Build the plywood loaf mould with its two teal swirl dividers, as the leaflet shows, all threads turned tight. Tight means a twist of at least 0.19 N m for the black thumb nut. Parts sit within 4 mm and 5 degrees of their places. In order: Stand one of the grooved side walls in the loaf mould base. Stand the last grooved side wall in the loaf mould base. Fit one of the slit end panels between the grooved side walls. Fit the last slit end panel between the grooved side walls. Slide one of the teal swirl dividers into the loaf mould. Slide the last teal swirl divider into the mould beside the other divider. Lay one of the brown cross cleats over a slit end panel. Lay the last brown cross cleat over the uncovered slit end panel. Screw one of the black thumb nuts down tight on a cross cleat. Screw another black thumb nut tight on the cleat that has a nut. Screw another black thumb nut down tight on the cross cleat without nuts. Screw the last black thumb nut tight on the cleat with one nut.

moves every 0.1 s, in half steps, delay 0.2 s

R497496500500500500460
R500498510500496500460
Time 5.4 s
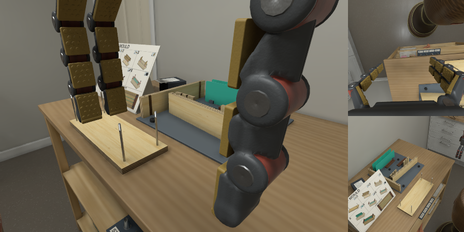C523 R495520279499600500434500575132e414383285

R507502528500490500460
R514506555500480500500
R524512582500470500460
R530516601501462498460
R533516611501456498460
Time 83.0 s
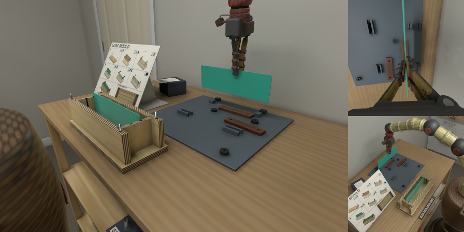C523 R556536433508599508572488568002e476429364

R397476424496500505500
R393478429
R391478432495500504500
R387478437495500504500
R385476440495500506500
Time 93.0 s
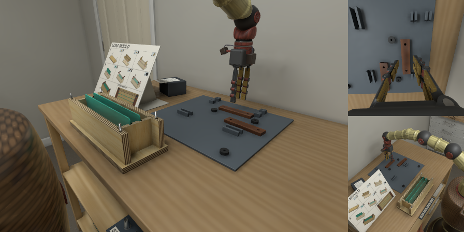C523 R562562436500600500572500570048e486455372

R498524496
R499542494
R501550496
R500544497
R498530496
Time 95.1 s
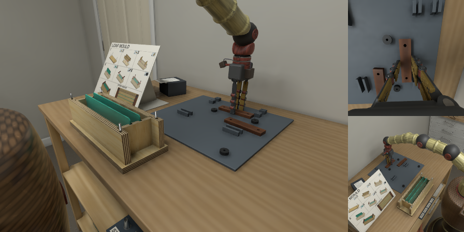C523 R562575436500600500572500570032e488463373

hold
R498474499
R497450498
R495424496
R485416494500496500500
R462424494500488500500
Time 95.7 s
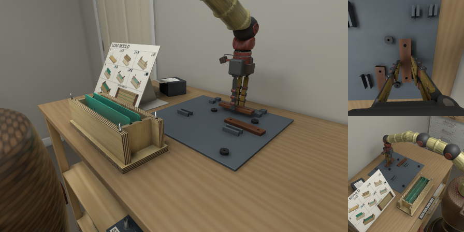C523 R562569436500600500572500570032e487460372

R436444493500482500500
R407456491500474500500
R389456493499468502500
R379454493499464502500
R380454491499464502500
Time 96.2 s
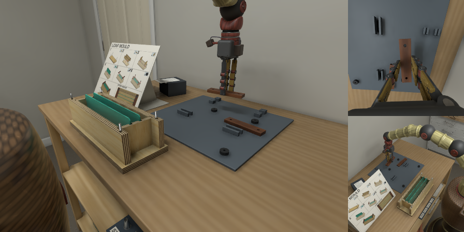C523 R547553435501600501560499580032e478439370

R380454491499464502500
R380454491498464503500
R380454491499464502500
R380454491500464503500
R380454491500464503500
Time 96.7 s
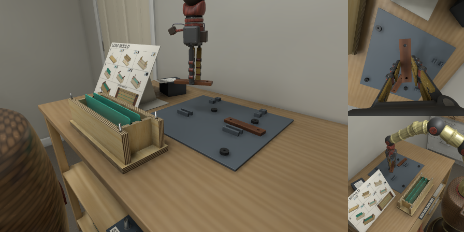C523 R515542434501600500530499595032e458417365

R380454491498464503500
R382454493499464502500
R382456493499464502500
R384464492499464502500
R386474493499464502500
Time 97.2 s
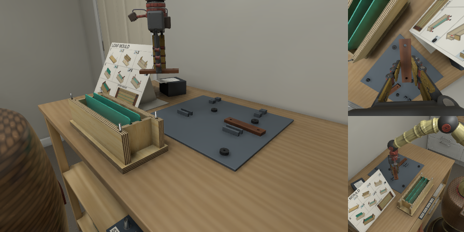C523 R483531433501600501498499600032e439402358

R383496494499464502500
R379516493499464502500
R377528492500464503500
R376526493500462503500
R376526493500462503500
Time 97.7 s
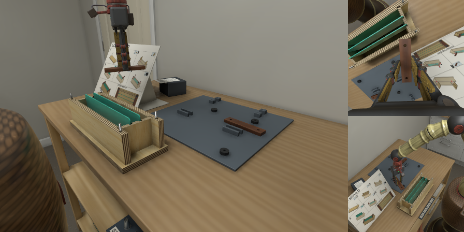C523 R452529432501600500466500594032e424395353

R379524493499464502500
R393522494500468503500
R410518494500472503500
R438512497500482503500
R460506498500488503500
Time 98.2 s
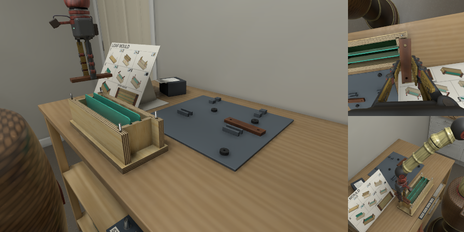C523 R421536430501600500438500578032e412395353

R477502498
R487500498500496500500
hold
hold
R500496497
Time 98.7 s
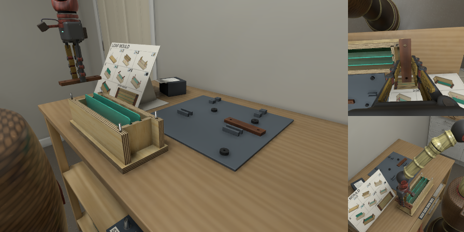C523 R413538430500600500431500573032e408395354

hold
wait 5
R516506485
R528516471
R530516470
R521510478
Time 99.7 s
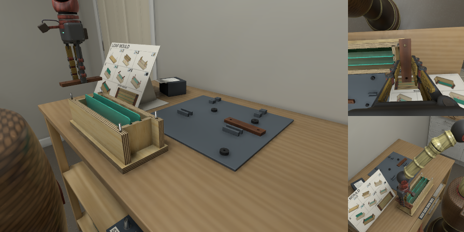C523 R415540429500600500431500573032e409396354

R509508487
R502508494
R498508499
R500508497
R501508496
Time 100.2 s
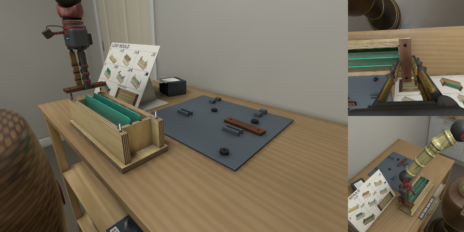C523 R419544425500600500431500573032e411396354

R501506496
R500502497
hold
hold
hold
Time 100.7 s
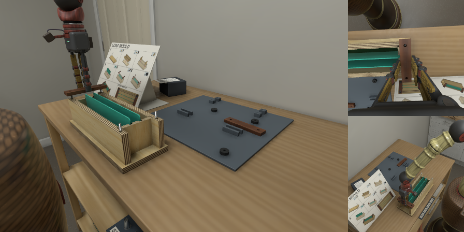C523 R419546425500600500431500573032e411397355

R499500494
R499504494
R501510496
R500512497
R500514497
R500514497
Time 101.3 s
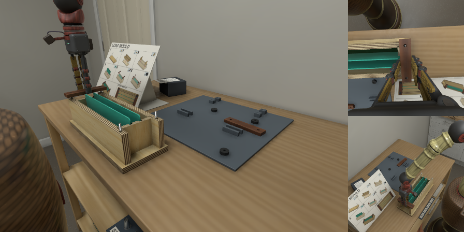C523 R419548425500600500431500573032e411398356

hold
hold
R500498497500498500516
hold
hold
hold
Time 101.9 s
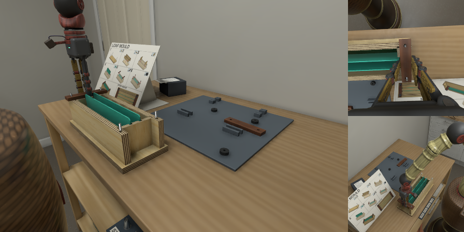C523 R419550425500600500431500572032e411400358

hold
hold
hold
hold
R500494497
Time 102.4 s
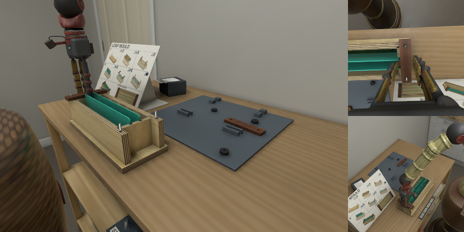C523 R419551425500600500431500572048e411400358

R500480497
R500464497
R500458497
R501466496
R501476496
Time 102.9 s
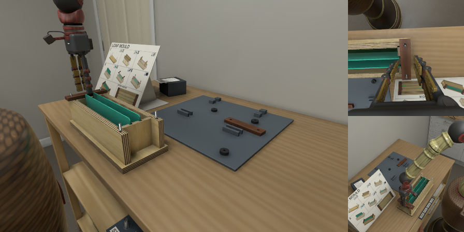C523 R419546425500600500431500572048e411398356

R501482498
hold
hold
hold
B500496500
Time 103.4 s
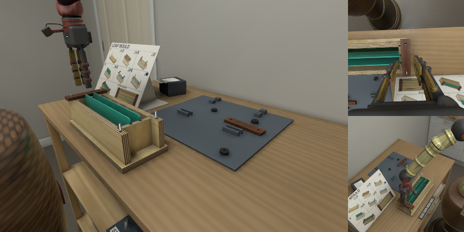C523 R419542425500600500431500572048e411396353

B500486500
B499472500
B499458500
B499447500
B499441500
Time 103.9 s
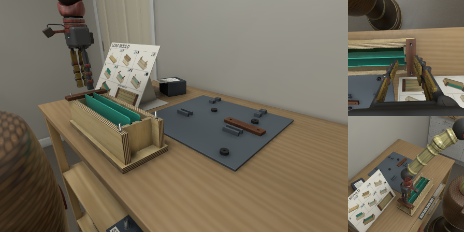C523 R423542419500600499431501572048e415395348

B498439500
B498441500
B498448500
B499459500
B499472500
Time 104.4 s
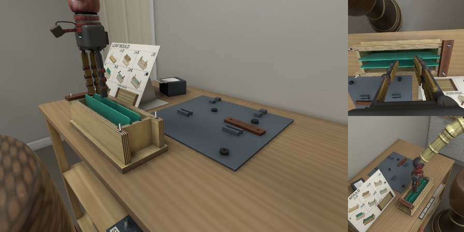C523 R444542395500600500431500572048e433396325

B500487500
hold
hold
hold
hold
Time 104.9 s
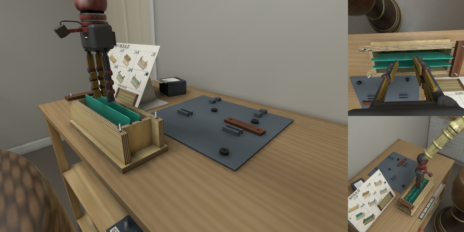C523 R449542388500600500431500572048e441396316

hold
R521496498500492500500
R542498506500482500500
R576498511500472500500
R602498513500462500500
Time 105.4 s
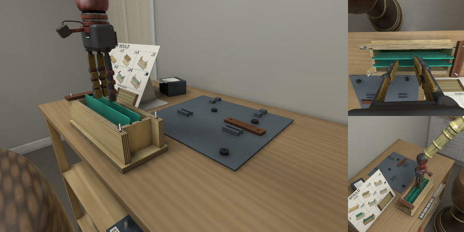C523 R452542388500600500428500569048e442396316

R619502513501454498500
R627510513501452498500
R627518513501450498500
R627524516501450498500
R626526518502450497500
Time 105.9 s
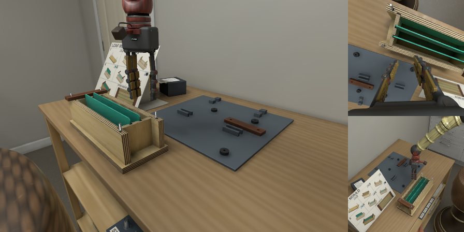C523 R480544392499600500407499538048e454399320

R627526516501452496500
R627526513501452496500
R625526515501450498500
R627524516501450498500
R625526515502452497500
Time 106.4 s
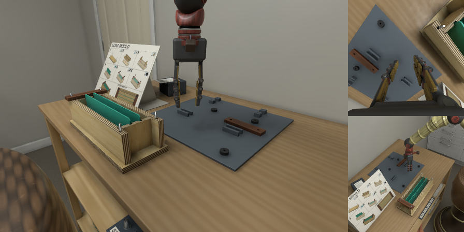C523 R514552397499600500400499494048e472410328

R625526515502452497500
R623524515501452496500
R609520513501458496500
R589518511501464498500
R562510506501474498500
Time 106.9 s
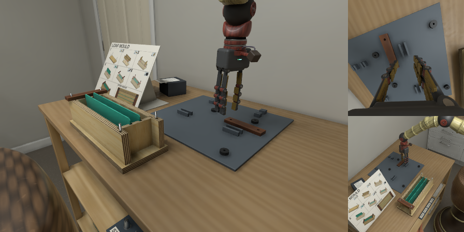C523 R547559401499600500412499452048e491426334

R539504504502484497500
R522500501502492497500
R512498501501494498500
R506498499
hold
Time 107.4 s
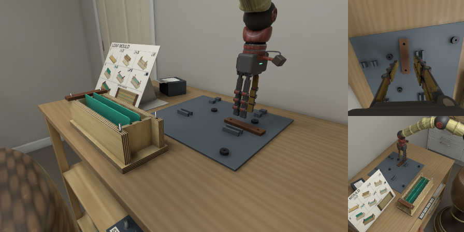C523 R560562403499600500422500437048e499435336

hold
hold
hold
hold
R498514499
R500534500
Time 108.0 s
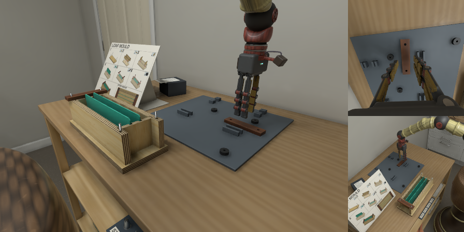C523 R560562403500600500423500436048e500436336

R498548499
R500548500
R498536499
R498520496
R500504497
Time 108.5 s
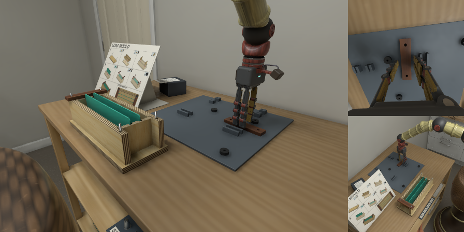C523 R560573404499600500423499436048e502441338

hold
R500496497
hold
R500496497500500500460
R500496497500500500460
R500496497501500498460
hold
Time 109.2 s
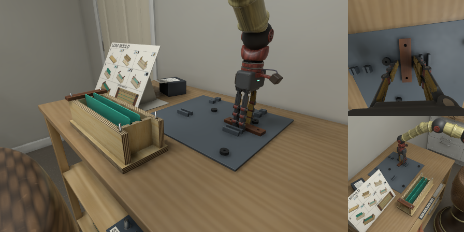C523 R560575404500600500423500436048e502443339

hold
R500496497500500500460
R500496497500500500462
hold
hold
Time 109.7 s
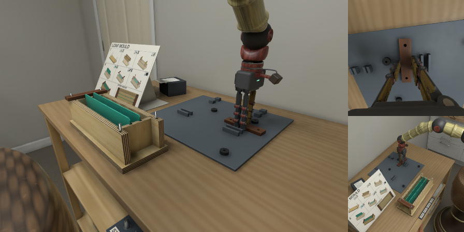C523 R560575404500600501423501436033e502443339

hold
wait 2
R500476497
R498452496
R496426495
R490418490499496502500
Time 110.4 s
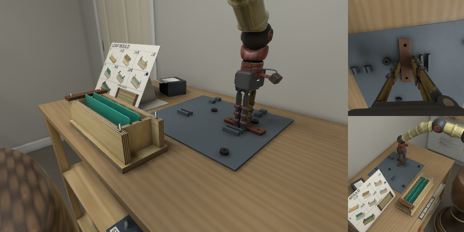C523 R560574404500600500423500436032e501442339

R476430482499486502500
R458450472499474502500
R433464456498460499500
R416462446500448500500
R403460439500442500500
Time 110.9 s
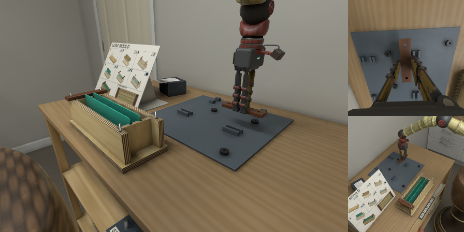C523 R555557401500600500430500429032e496429334

R400458437499440502500
R400460437497440500500
R402462438497438500500
R399462438498438503500
R400462437498438503500
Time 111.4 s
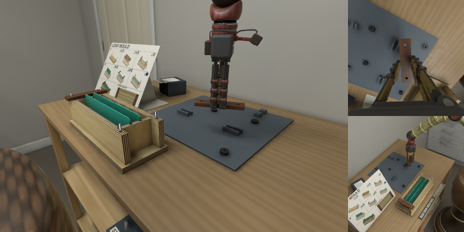C523 R531547386501600501474501404032e480409322

R400470437499438502500
R400480437499438502500
R400490437499440502500
R407494441499442502500
R422494450499452502500
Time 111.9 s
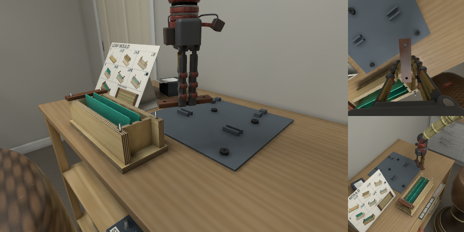C523 R504540370501600501530501405032e463395307

R438494459499462502500
R457496474499474502500
R473496483499484502500
R484496488499490502500
R492496491499494502500
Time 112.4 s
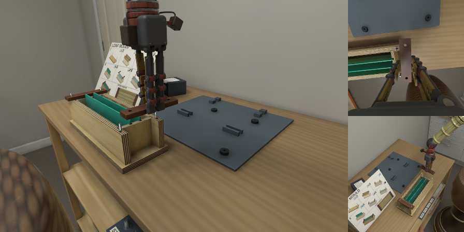C523 R485539359501600501565500424032e452390297

R496496495
hold
hold
R486506509
R475516521501498498500
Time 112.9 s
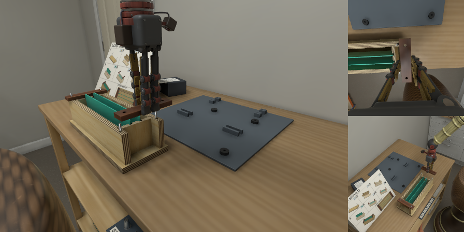C523 R483539358500600500568500427032e451389296

R473518523
R481512516
R491508506
R498508499
R501508496
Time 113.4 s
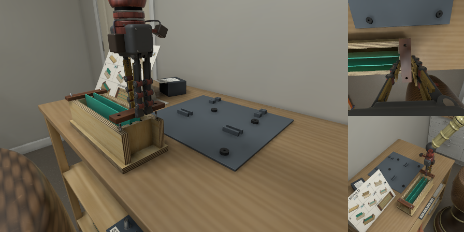C523 R478543363501600500569499428032e451391301

R500508497
R500508497
R500508497
hold
hold
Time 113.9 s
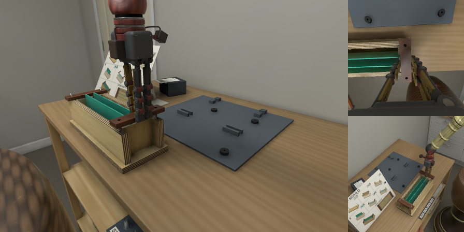C523 R477546362500600500569500428032e452393303

R500496497
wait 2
R500500497
R500504497
R500508497
R500512497
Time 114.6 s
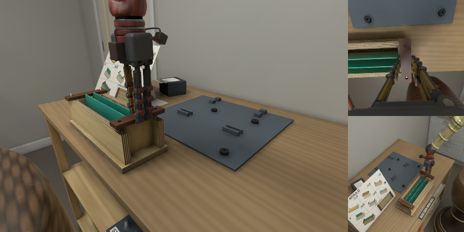C523 R477547362500600500569500428032e452393304

R498514496
R498514496
R500508497
hold
hold
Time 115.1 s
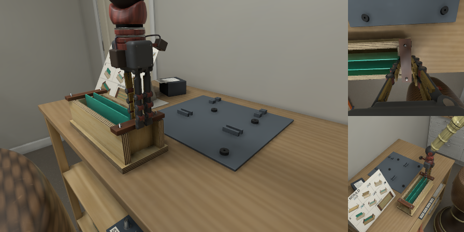C523 R477550362500600500569500428032e453395306

R500500497500500500510
hold
hold
hold
hold
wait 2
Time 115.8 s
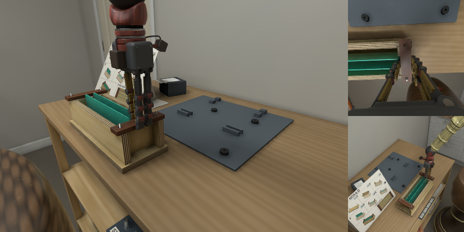C523 R477551363500600500569500428034e453395307

hold
R501486496
R500466497
R505452496
R515448496500504500500
